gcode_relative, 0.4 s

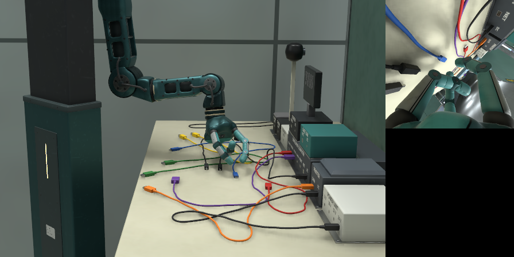R 188 -379 38, -28 -75 -60, -20 -56 80, 32, tips 0 30 106, 18 11 152, -19 11 152. Base. Camera -939 -1333 480, 69 69 -23, 71 -71 1

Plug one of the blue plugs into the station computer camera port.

G91 G1 X-0.3 Y-1.6 Z-13.3 A-0.1 B0.0 C-15.6 S31.9
